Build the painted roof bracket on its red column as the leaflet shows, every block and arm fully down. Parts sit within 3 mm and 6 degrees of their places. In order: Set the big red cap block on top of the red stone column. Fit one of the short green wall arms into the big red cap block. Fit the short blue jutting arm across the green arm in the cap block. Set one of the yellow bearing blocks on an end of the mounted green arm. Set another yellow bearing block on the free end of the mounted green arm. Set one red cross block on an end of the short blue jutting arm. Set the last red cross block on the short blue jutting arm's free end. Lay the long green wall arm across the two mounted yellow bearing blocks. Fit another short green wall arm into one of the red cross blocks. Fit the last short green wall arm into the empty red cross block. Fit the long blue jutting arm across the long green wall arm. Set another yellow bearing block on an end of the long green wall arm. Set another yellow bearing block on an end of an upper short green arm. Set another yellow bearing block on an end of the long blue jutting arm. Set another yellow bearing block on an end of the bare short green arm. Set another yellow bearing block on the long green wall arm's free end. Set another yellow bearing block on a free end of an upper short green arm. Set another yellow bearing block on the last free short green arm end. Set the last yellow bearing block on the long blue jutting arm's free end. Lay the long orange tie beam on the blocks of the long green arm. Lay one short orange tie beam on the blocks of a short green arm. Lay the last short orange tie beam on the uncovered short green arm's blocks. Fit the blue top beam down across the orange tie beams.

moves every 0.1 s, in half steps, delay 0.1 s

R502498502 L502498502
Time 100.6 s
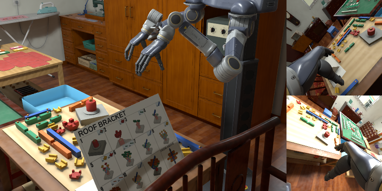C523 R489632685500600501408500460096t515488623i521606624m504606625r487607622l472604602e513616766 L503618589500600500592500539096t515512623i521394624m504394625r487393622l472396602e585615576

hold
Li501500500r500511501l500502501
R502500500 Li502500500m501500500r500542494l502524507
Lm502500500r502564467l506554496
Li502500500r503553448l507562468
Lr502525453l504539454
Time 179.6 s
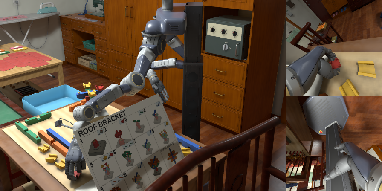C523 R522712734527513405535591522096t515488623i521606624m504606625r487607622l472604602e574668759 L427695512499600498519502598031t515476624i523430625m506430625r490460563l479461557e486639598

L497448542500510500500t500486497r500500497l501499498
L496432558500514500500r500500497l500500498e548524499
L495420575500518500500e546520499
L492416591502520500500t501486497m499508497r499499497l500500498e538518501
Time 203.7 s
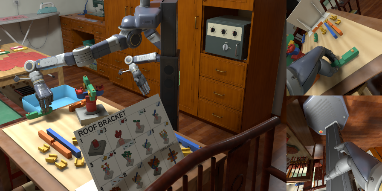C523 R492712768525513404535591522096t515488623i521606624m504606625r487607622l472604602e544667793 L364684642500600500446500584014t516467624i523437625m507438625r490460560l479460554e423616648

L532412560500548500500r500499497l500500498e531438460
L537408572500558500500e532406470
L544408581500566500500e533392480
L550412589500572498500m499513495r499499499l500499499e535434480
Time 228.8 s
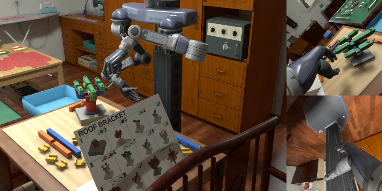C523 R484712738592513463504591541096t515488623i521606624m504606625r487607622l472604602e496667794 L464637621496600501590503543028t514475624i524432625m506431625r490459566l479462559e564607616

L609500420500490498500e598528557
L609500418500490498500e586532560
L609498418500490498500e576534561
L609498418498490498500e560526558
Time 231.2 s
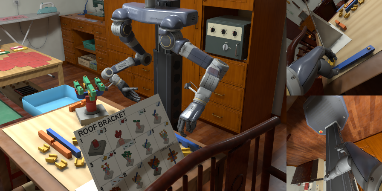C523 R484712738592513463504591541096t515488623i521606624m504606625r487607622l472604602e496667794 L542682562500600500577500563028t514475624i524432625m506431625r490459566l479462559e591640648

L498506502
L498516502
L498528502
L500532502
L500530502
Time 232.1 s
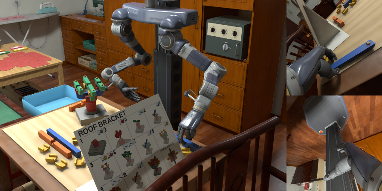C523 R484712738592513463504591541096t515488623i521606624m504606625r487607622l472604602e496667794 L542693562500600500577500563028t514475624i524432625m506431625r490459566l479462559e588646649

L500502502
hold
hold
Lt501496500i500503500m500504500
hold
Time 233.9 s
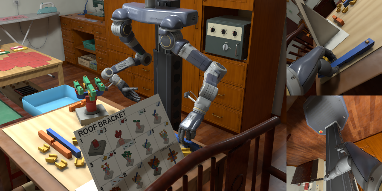C523 R484712738592513463504591541096t515488623i521606624m504606625r487607622l472604602e496667794 L542692562500600500577500564014t515468624i523438625m506439625r490459562l479460556e589645649

L498448502r500500497l500500498
L500426502
L500410502r500499497l500499498e515456487
L500404502e517448485
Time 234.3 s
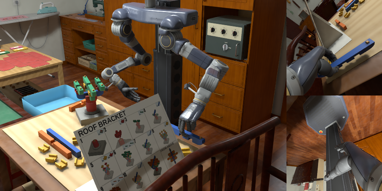C523 R484712738592513463504591541096t515488623i521606624m504606625r487607622l472604602e496667794 L542677562500600500577500564014t515468624i523438625m506439625r490459559l479460553e591638647

L498402502e513450483
L498400502m500512494r499499498l500499498e509450481
L498398502e507448481
L494400506500504500500e503448480
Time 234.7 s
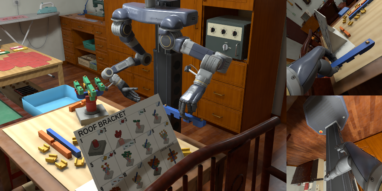C523 R484712738592513463504591541096t515488623i521606624m504606625r487607622l472604602e496667794 L542656562500600500577500564014t515468624i523439625m507439625r490458556l478458551e594627644

L485400511500508500500e499448478
L471400520500512500500e494448476
L458402529500518500500e490446475
L442406536500524500500e484448471
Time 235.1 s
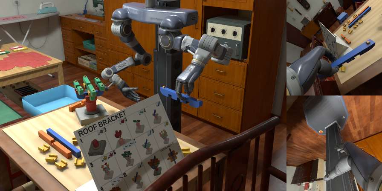C523 R484712738592513463504591541096t515488623i521606624m504606625r487607622l472604602e496667794 L536634566500600499583500556014t515468624i523439625m507439625r490458556l478458551e593616639

L429412545502530500500e478450467
L413428554502538500500e469460462
L400448563500544502500t501477492i499511496r500499500e463478462
L390468570500548502500e459486461
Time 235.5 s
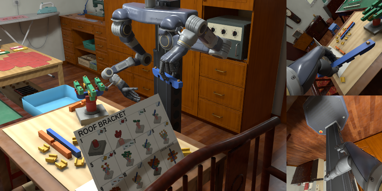C523 R484712738592513463504591541096t515488623i521606624m504606625r487607622l472604602e496667794 L518619577500600500595500531014t515468624i523439625m507439625r490458556l478458551e587607631

L387486572500550500500e449496453
L385494574500552500500e439496452
L383498574500552500500e433498452
L385498574500552500500e423496453
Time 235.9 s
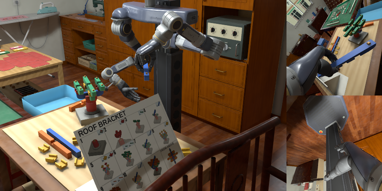C523 R484712738592513463504591541096t515488623i521606624m504606625r487607622l472604602e496666794 L492617592500600499600500493015t515468624i523439625m507439625r490457556l478458551e574606621

L385498574502552500500e413492456
L385498574502550500500e401492459
L383496574500550502500e387490464
L383498576500552502500e384488474
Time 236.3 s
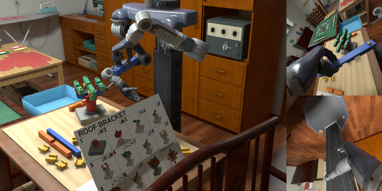C523 R484712737592513463504591541096t515488623i521606624m504606625r487607622l472604602e496667794 L467617608500600500589500455015t515468624i523439625m507439625r490457556l478458551e552603612

L385500576500552502500e371490483
L387498574500550502500e365488495
L389498572500548500500e368484511
L398498565500544500500e373486523
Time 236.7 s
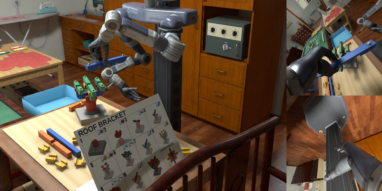C523 R484712737592513463504591541096t515488623i521606624m504606625r487607622l472604602e496667794 L441617623500600500566500424015t515468624i523439625m507439625r490457556l478458551e523600610

L412496558500540502500e382484530
L425502549498534502500
L441512540498526502500
L456526531500520500500
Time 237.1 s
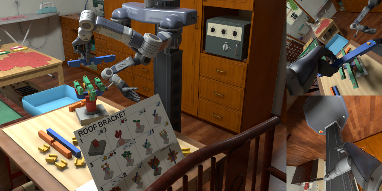C523 R484712738592513463504591541096t515488623i521606624m504606625r487607622l472604602e496667794 L424618634500600500544500410015t515468624i523439625m507439625r490457556l478458551e501598618

L471542522500514500500
L483556513500508500500
L494568504e504532496
L500570502
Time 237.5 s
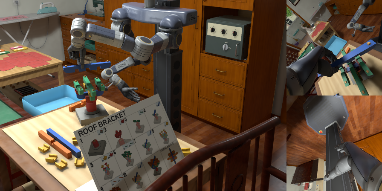C523 R484712738592513463504591541096t515488623i521606624m504606625r487607622l472604602e496667794 L419631637501600500537500407015t515468624i523439625m507439625r490457556l478458551e496604619

L504560502500500502500
L502546502
L502528502
L502514502t502476491i499509497
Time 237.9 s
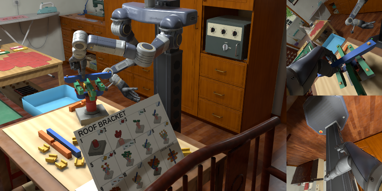C523 R484712738592513463504591541096t515488623i521606624m504606625r487607622l472604602e496667794 L419641637500600500537500407015t515468624i523439625m507439625r490457556l478458551e498609618

hold
hold
L502498500
hold
L500500502500500498500
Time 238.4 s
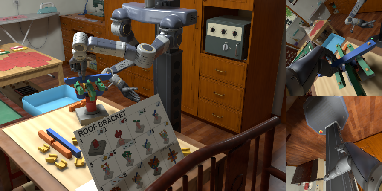C523 R484712738592513463504591541096t515488623i521606624m504606625r487607622l472604602e496667794 L419642637500600500537500407015t515468624i524439625m507439625r490457556l478458551e498611618

L500504502500498496500
L500506502500498496500
L500506504500498496500
L500506504
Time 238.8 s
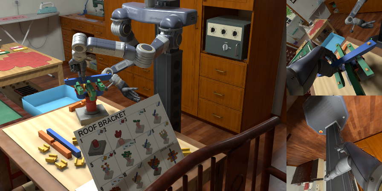C523 R484712738592513463504591541096t515488623i521606624m504606625r487607622l472604602e496667794 L419643637502600500538499407015t515468624i524439625m507439625r490457556l478458551e498611619

L502510502
L502518502
L502524500
L502526500
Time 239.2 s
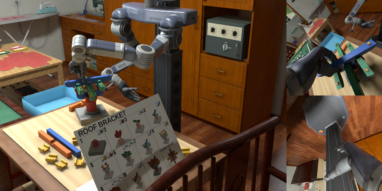C523 R484712738592513463504591541096t515488623i521606624m504606625r487607622l472604602e496667794 L419647637503600500538499408015t515468624i524439625m507439625r490457556l478458551e498613619

L502522502
L502516504m498513494e502500498
L502512502e502498498
L502506500e498502500
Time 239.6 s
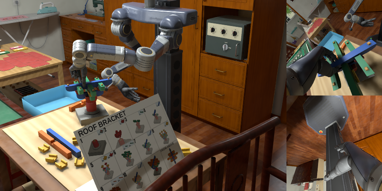C523 R484712738592513463504591541096t515488623i521606624m504606625r487607622l472604602e496667794 L419651637503600500538499408015t515468624i524439625m506439625r490457556l478458551e498614618

L502504502
hold
hold
hold
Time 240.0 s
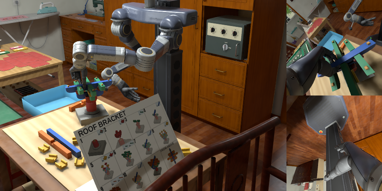C523 R484712738592513463504591541096t515488623i521606624m504606625r487607622l472604602e496667794 L419652637503600500538499408015t515469624i524439625m505439625r490457556l478458551e498615618

Lt501488496i499505498m500506497
Lt499500500i500501500m500501500
Lt500502500i500499500m500499500
Lt500502500i500497500m500497500
Lt500503500i500496500m500496500
Lt500507500i500492500m500491500r500501502l500501501
Lt500512500i500488500m500487500r500503503l501503503
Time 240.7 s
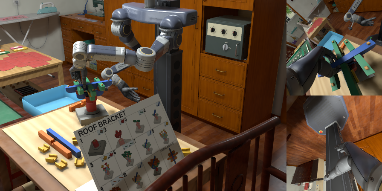C523 R484712738592513463504591541096t515488623i521606624m504606625r487607622l472604602e496667794 L419652637503600500538499408022t514472624i524435625m505435625r490457556l478458551e498615619

Lt501510500m501489500r500502506l501502505
Li500493500m501494500r500501504
Lr500500503l500500502
Lr500500502l500500503
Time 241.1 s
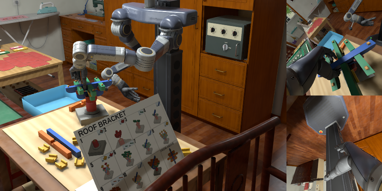C523 R484712738592513463504591541096t515488623i521606624m504606625r487607622l472604602e496667794 L419652637503600500538499408045t515483624i524424625m506423625r490460562l479461556e498615618

Lr500500502
L502496502r500500502l500500503
L502490502r500500502
L502480498500498500500r500500502
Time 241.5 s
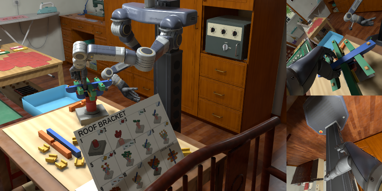C523 R484712738592513463504591541096t515488623i521606624m504606625r487607622l472604602e496667794 L419652637503600500538499408045t515483624i524423625m506423625r490460564l478461558e498615618

L504468494500494500500r500500502l501500501
L507458485500488500500
L508450475500480500500
L512452463500472500500
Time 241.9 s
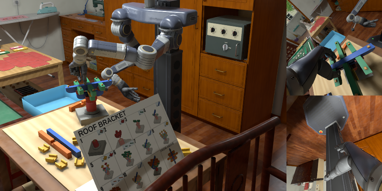C523 R484712738592513463504591541096t515488623i521606624m504606625r487607622l472604602e496667794 L420643634503600500547499411045t515483624i524423625m506423625r490460566l479461560e500611617

L517464451500464500500e541478481
L520476437500454502500
L523488426500444502500
L526496416500436502500
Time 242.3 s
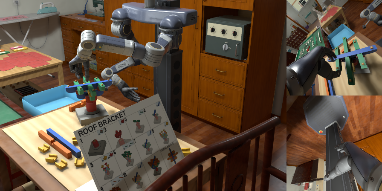C523 R484712738592513463504591541096t515488623i521606624m504606625r487607622l472604602e496667794 L424638620502600501574499432045t515483624i524423625m506423625r490460566l479461560e512608613

L530498408500432502500
L529504402498428502500e567492485
L529516402498426500500
L531530402498426500500
